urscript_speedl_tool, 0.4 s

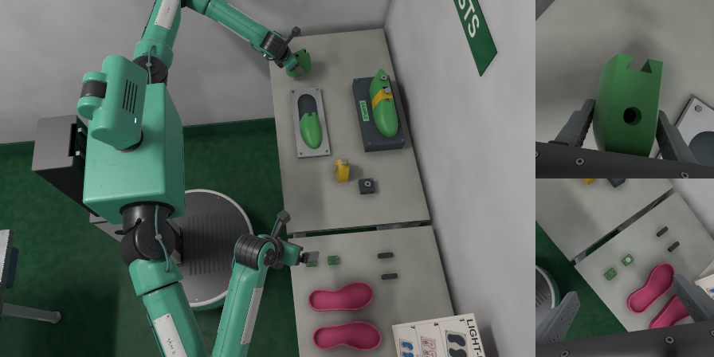R 21 1106 269, 46 85 25, 84 -34 -41, 110. L 48 1336 1059, 43 87 24, 50 0 -87, 67. Base. Camera 2203, -5 92 39, 100 5 0

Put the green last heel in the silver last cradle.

speedl(in_tool([0.000, 0.000, 0.000, 0.00, 0.00, 0.00]), a=5) # right
rq_move(0) # right
speedl(in_tool([-0.012, 0.037, -0.011, -0.33, 0.01, 0.61]), a=5) # left
rq_move(122) # left
set_base([0.000, 0.000, 0.000])
